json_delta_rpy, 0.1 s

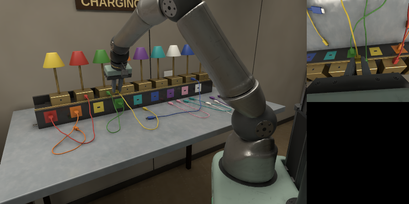R 575 -252 140, 29 -30 -91, 72 69 0, 17. Base. Camera 177 584 377, 24 -92 -32, -97 -25 -3

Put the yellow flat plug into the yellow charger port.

{"arm": {"position": {"x": 14.7, "y": 15.0, "z": -5.1}, "grip": 0.00}}
